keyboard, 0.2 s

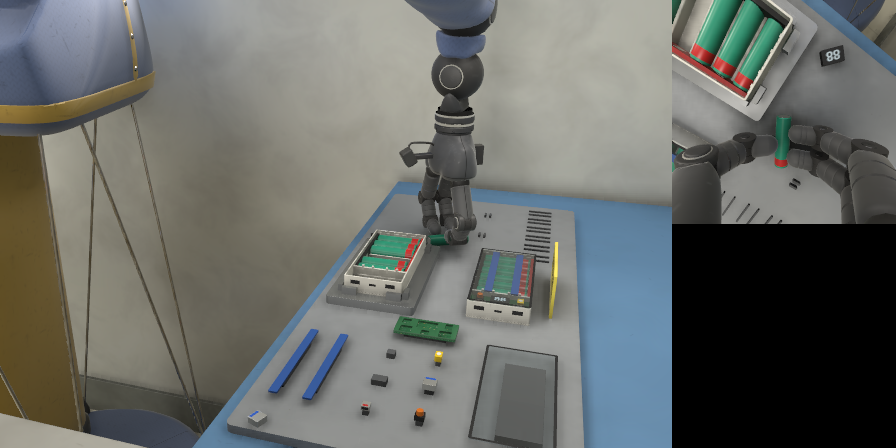R 181 411 1009, 0 100 0, -21 0 98, 11, tips 0 -19 159, 15 14 160, -15 14 160. Base. Camera 433, 0 36 93, 100 0 0

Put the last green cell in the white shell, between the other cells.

> r8 s1 x11
